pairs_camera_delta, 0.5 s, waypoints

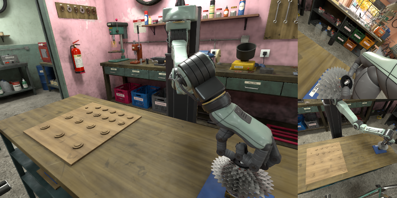R 234 163 404, 6 93 35, 80 17 -58, 18, tips 22 30 129, 23 82 131, 8 52 83, -13 49 74. Base. Camera 450, -5 -93 -37

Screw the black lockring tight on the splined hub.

position x=-2 y=+1 z=+2 rotation rx=+1.5 ry=+31.1 rz=+12.0 grip=-15 thumb thumb_x=+1 thumb_y=+8 thumb_z=-2 index index_x=+1 index_y=-9 index_z=-3 middle middle_x=+0 middle_y=+1 middle_z=-3 ring ring_x=+0 ring_y=+1 ring_z=-3 | base forward=+0 left=+0 turn_left=+0.0
